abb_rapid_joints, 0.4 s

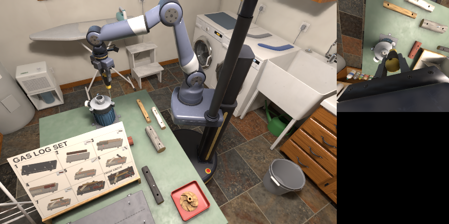R joints -10 30 72 0 78 -52, 531 88 1135, 0 1 -100, -88 47 0, 31. Torso joints 572. Base. Camera 197 848 1724, 0 -68 -74, -100 -4 5
MoveAbsJ [-10.4,29.9,72.1,0.3,77.8,-51.7], vmax, fine, tool0;
g_MoveTo 31.1;
Set_torso [571.9];
Set_base [0.0,0.0,0.0];

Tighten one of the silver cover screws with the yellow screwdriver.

MoveAbsJ [-10.4,30.2,71.6,0.3,77.9,-107.3], vmax, fine, tool0;
g_MoveTo 21.6;
